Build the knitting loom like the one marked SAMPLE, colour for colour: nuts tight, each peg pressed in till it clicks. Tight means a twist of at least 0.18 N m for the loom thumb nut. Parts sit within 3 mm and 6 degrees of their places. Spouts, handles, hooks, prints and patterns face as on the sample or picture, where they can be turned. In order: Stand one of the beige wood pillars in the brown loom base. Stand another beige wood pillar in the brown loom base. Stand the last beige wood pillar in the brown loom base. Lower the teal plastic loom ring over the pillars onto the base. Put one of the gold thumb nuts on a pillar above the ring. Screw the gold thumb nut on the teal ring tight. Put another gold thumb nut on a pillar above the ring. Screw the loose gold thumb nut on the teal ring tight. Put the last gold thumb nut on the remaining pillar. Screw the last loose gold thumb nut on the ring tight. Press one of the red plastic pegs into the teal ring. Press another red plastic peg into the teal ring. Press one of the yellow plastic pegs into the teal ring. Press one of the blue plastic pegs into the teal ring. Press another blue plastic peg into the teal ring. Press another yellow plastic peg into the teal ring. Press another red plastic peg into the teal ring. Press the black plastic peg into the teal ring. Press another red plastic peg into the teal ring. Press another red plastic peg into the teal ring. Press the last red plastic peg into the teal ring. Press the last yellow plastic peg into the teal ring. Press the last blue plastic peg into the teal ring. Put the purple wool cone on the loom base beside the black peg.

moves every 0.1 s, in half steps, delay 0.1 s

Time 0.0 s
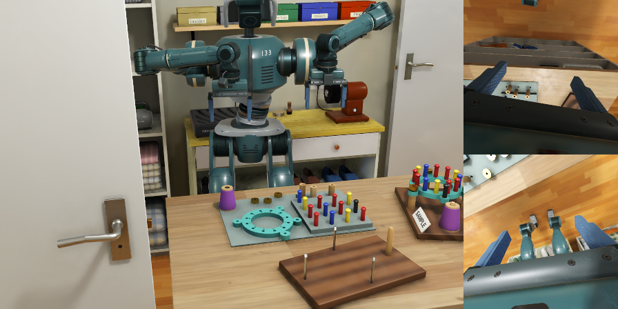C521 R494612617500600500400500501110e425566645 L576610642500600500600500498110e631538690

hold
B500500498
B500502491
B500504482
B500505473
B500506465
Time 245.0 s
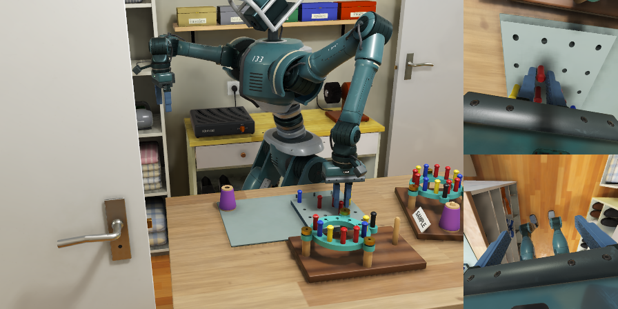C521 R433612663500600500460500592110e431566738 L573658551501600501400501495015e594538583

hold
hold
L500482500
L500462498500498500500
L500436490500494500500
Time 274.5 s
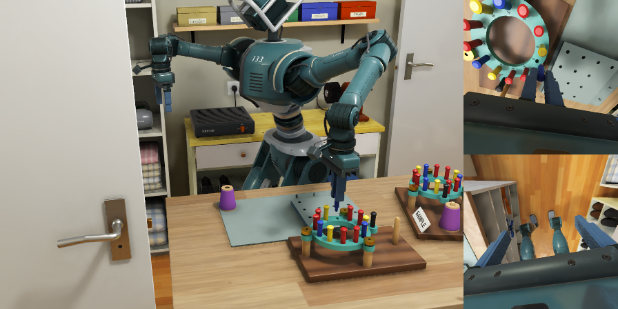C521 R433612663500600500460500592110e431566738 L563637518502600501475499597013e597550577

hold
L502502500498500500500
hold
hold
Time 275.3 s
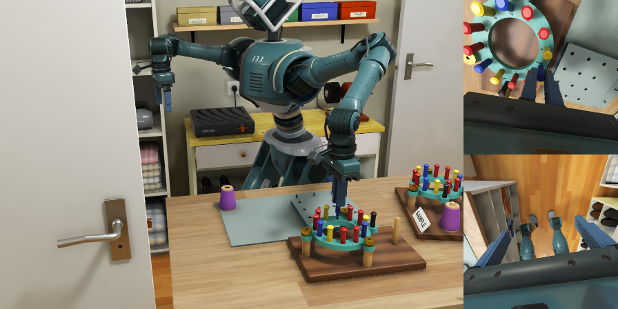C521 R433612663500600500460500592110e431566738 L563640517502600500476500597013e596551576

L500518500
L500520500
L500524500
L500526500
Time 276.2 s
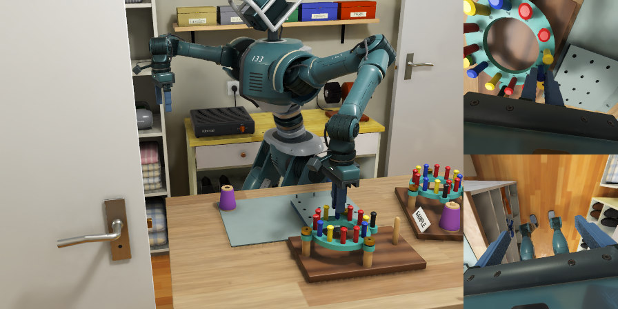C521 R433612664500600500460500592110e431566738 L563643517502600500476501597013e596553574

L500500500502500500508
hold
hold
L500496502
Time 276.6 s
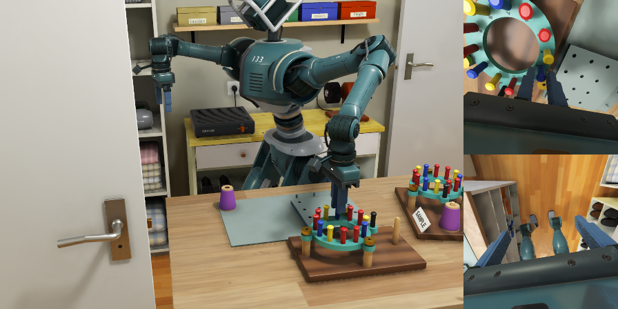C521 R433612663500600500460500592110e431566738 L563643517502600501476500597021e596553574

L500480500e508498508
L496462502500500500533
L478446516
L454444534500498500500
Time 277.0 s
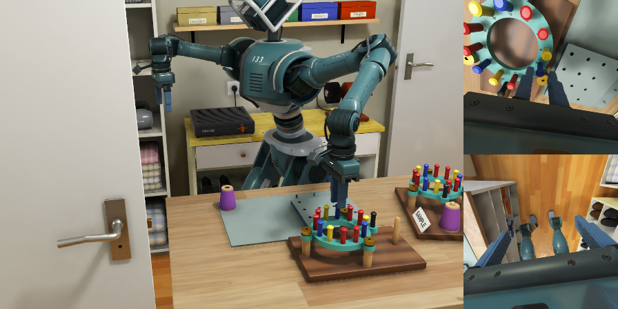C521 R433612663500600500460500592110e431566738 L562638518502600501476500597029e597552576

L430468552500496500500
L414494564500496500500
L408510568
L408512568500496500500
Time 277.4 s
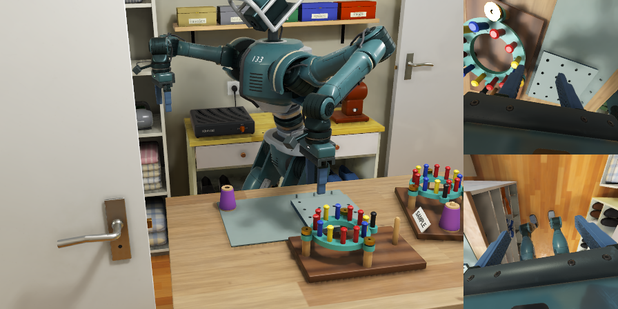C521 R433612663500600500460500592110e431566737 L547633529502600500473501596054e596547578

L408514568e478514474
L406512570
L406512568500496502500
L408512568
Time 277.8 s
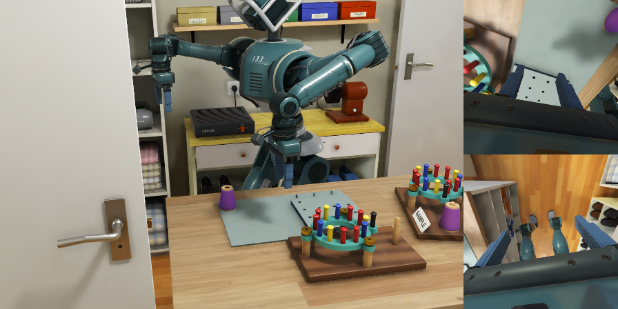C521 R433612663500600500460500592110e431566738 L527635543502600499472501596054e591549573

L408512568502496500500
L410512568
L422512558e460630452
L440508544500498502500e464662466
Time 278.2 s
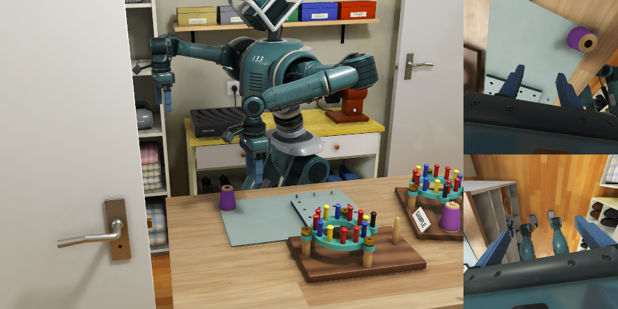C521 R433612663500600500460500592110e431566738 L509638557502600500469501595054e582563563

L448506536500496502500e454670482
L444514538500496502500
L436526546500498500500e420614500
L446536540500498500500e436566502
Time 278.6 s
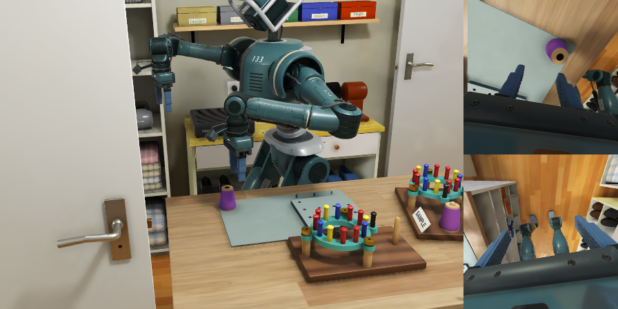C521 R433612663500600500460500592110e431566737 L497640566501600500467500594054e572595558

L468540524e468528502
L490532508e494510502
L498518502
hold
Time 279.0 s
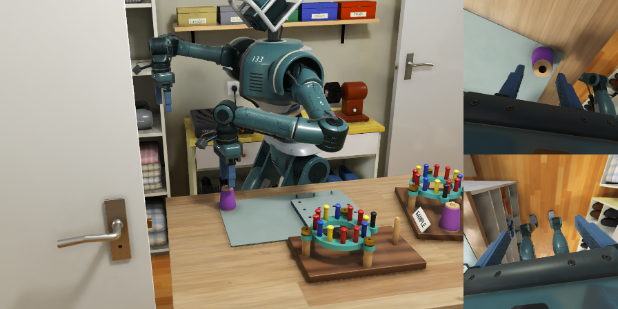C521 R433612663500600500460500592110e431566738 L491647570501600500466501594054e564605559

hold
hold
L500514502
L496530504
L496538504
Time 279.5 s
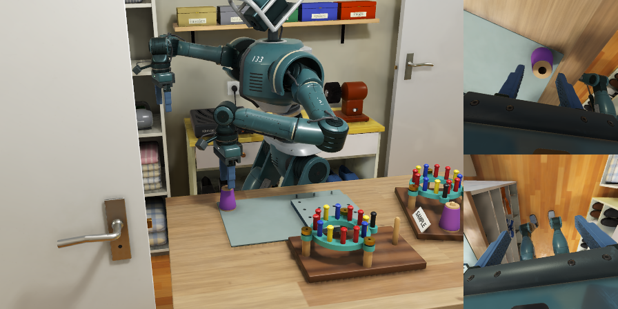C521 R433612663500600500460500592110e431566738 L491648571500600500466500594054e564605559

L498536502
L500522500
hold
hold
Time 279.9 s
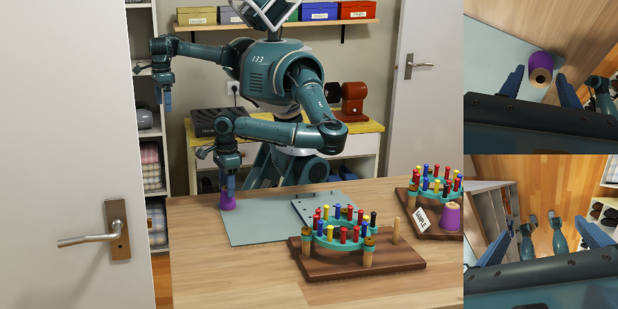C521 R433612663500600500460500592110e431566738 L490655571501600500466500594054e564607560

L502500500500500500494
hold
hold
L500500500500500500494
hold
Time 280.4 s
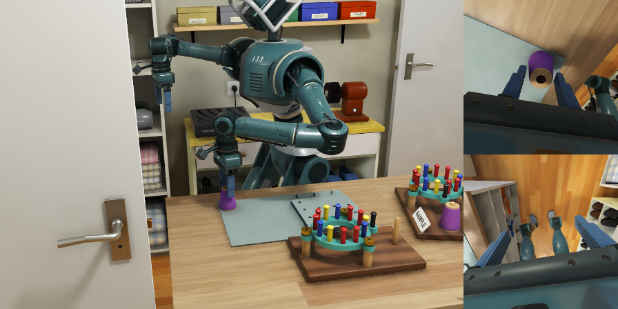C521 R433612663500600500460500592110e431566738 L491655571500600500466500594048e564607560

L500500500500500500494
hold
L500500500500500500494
hold
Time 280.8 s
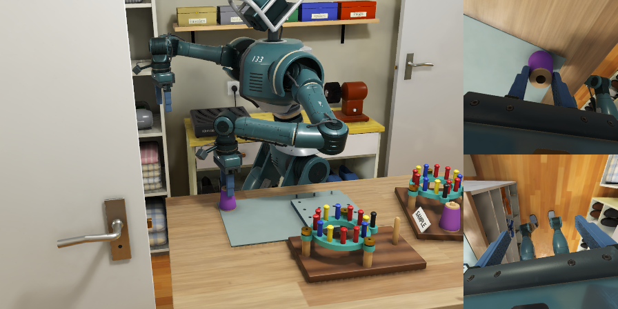C521 R433612663500600500460500592110e431566738 L491655571500600500466500594037e564607560

L500500500500500500494
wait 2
L500482500
L502462498
L514438490500496500500
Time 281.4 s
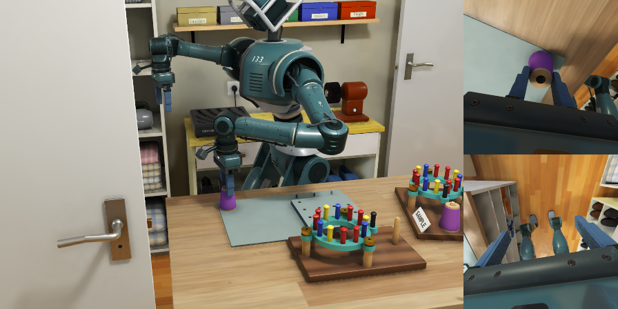C521 R433612663500600500460500592110e431566738 L491655571501600500466500594036e564607560

L532430480500492500500
L552442470500490500500
L564466464500490498500
L570476460500490498500
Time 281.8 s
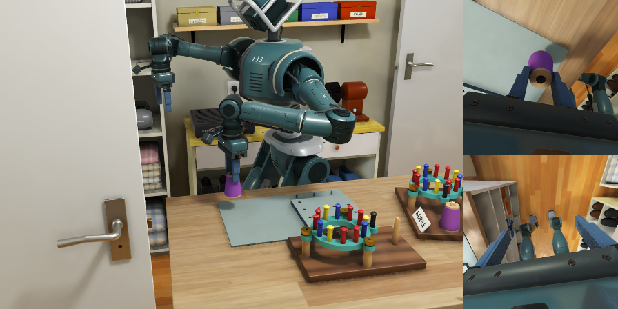C521 R433612663500600500460500592110e431566738 L497642567500600500462500592036e570596558

L574478458500490500500e564322532
L580476454500488500500e556338550
L588474448500484500500
L592476446500484500500
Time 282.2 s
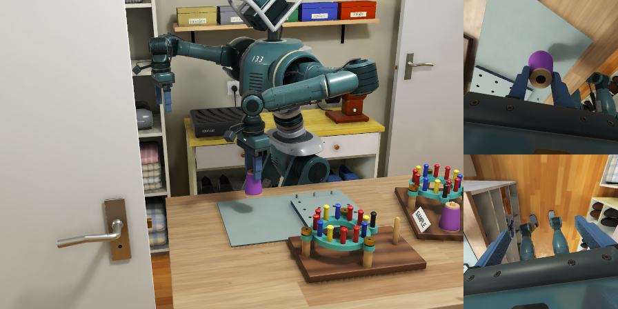C521 R433612663500600500460500592110e431566738 L512637558501600500455501589036e584563564

L594476444500486500500
L596476446500486500500
L594474446500486500500
L594474446500486498500
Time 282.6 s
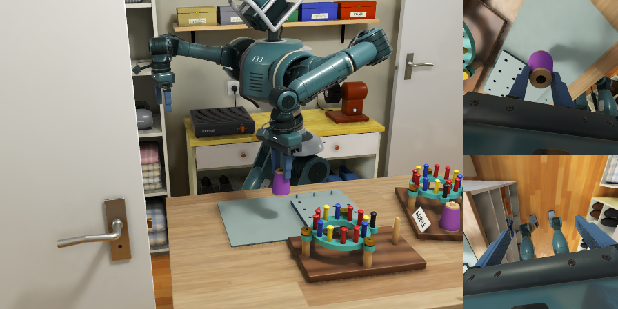C521 R433612663500600500460500592110e431566738 L532632547501600500446500584036e594547576

L594476444500484498500
L594476446500484498500
L594476446498486498500
L594476446498486500500
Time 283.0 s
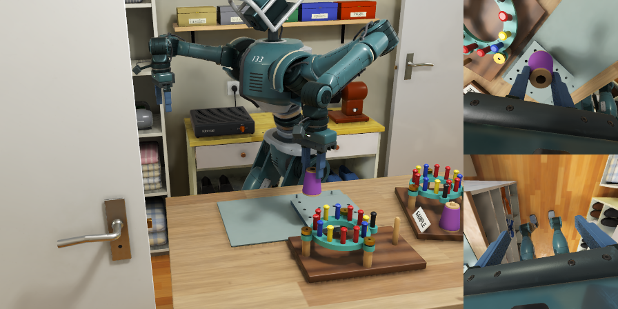C521 R433612663500600500460500592110e431566738 L551627535501600501437500577036e600543584

L592476446500486500500
L594474444500486498500
L592476446500486498500
L592478446500484500500
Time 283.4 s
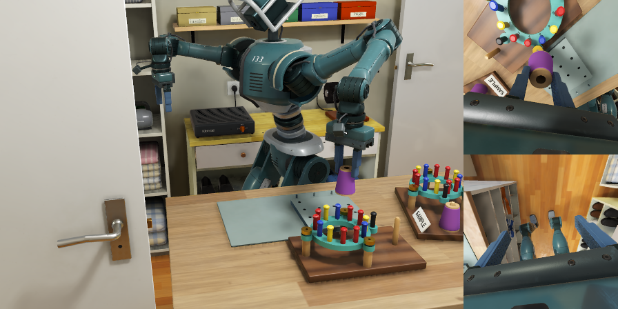C521 R433612663500600500460500592110e431566738 L571621524502600501429501571036e603544588

L594484446500484500500
L592494446498486498500
L576526454498490498500
L554554468500492498500
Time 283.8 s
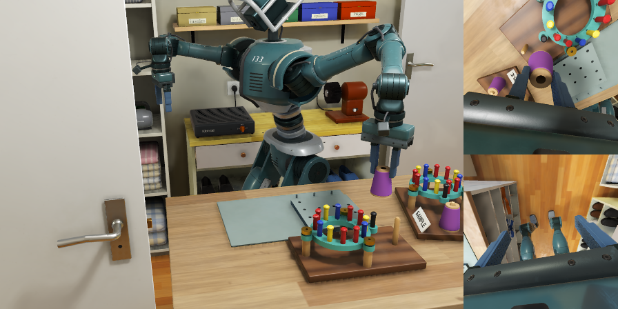C521 R433612663500600500460500592110e431566738 L590618512502600501422501562036e604548585

L530560482
L512546492
L502522498
L500508500
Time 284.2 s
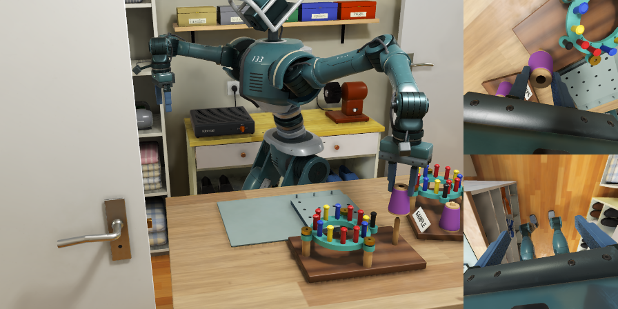C521 R433612663500600500460500592110e431566738 L598628508503600501420501560036e603554580

hold
hold
L498502500
L496506500
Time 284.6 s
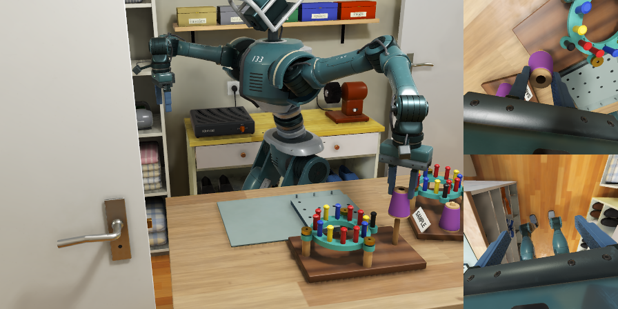C521 R433612663500600500460500592110e431566738 L598629508503600501420501560036e603554580

L498512500
L500516500
L500518500
L500524500
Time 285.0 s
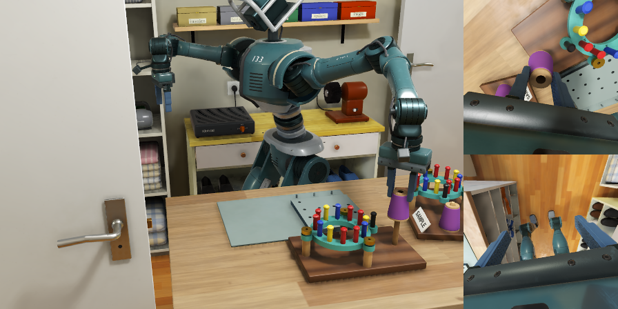C521 R433612663500600500460500592110e431566738 L598632508503600501420501560036e603555580

L500538500
L500552500
L500560500
L500558500
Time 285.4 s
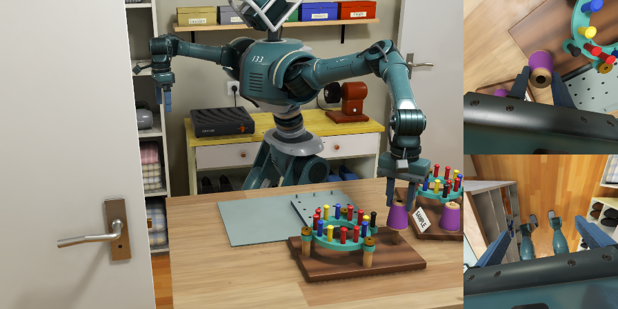C521 R433612663500600500460500592110e431566738 L598639508503600501420501560036e602558578

L500550500
L500540500498500500500
L500522500
hold
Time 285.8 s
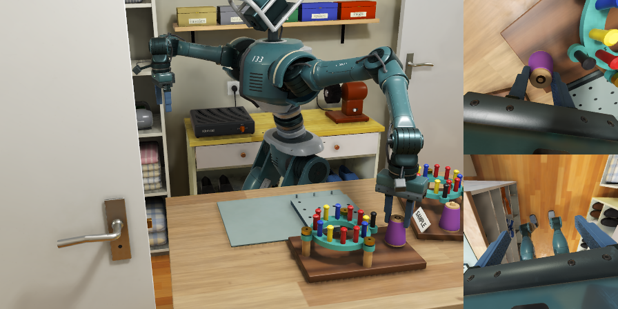C521 R433612663500600500460500592110e431566738 L598650508503600501420502560036e601562575

hold
L500500500500500500515
hold
hold
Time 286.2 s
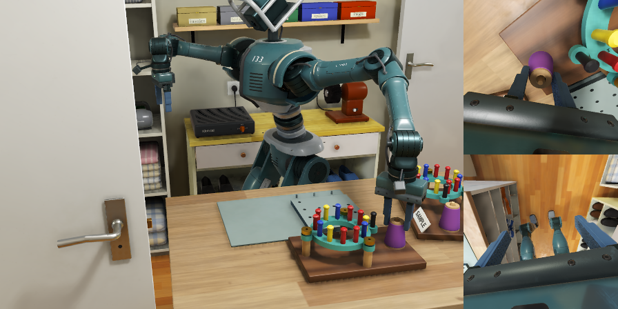C521 R433612663500600500460500592110e431566738 L598651508502600500420502560043e601562575

hold
L500498500
L500484500
L500464500
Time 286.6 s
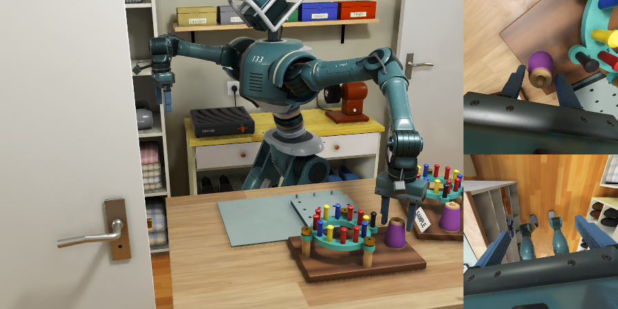C521 R433612663500600500460500592110e431566738 L598651508502600500420502560051e601562575

L500440500
L500420502
L498408512
L492406528
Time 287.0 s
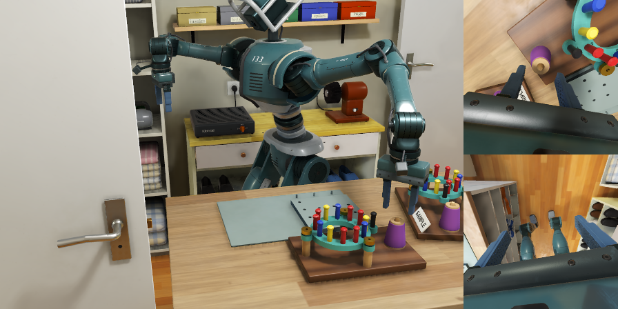C521 R433612663500600500460500592110e431566738 L598637508502600500420502560051e602557578

L484418552
L476436572e524446566
L472458582
L474476580
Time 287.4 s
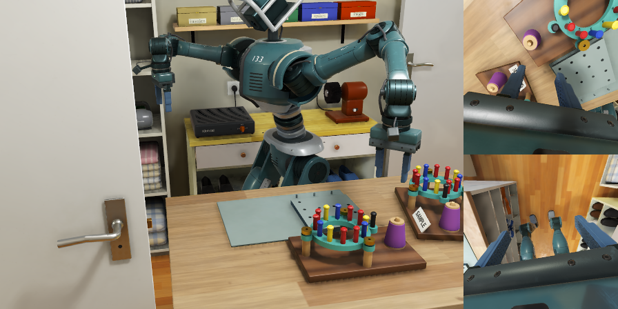C521 R433612663500600500460500592110e431566737 L594621520503600500420502560051e606545589

L480488564
L486492542
L492498520
hold
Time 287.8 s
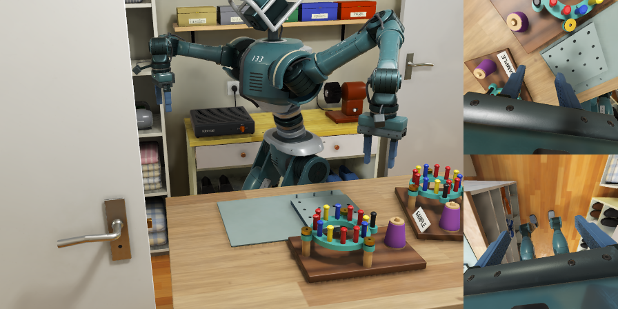C521 R433612663500600500460500592110e431566738 L590618531502600500420502560051e609539600

hold
hold
L500500500
hold
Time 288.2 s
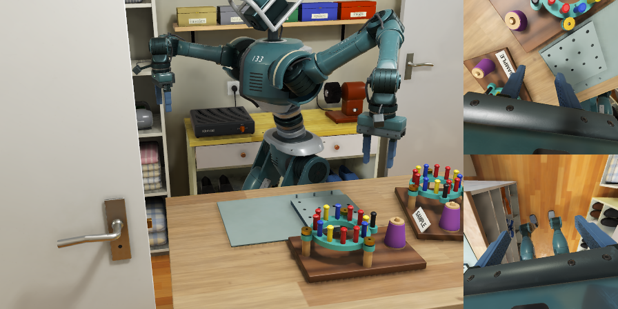C521 R433612663500600500460500592110e431566738 L590618532502600500420502560051e609538600

hold
hold
hold
hold
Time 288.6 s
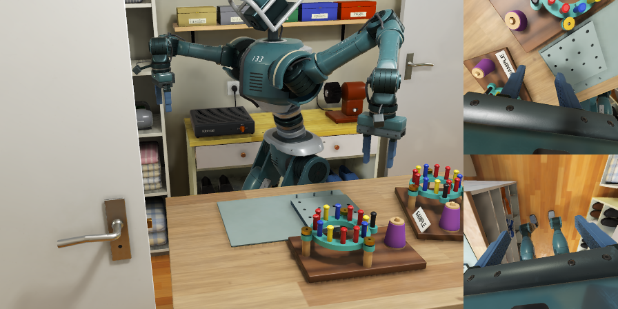C521 R433612663500600500460500592110e431566738 L590618532502600500420502560051e609538600

done
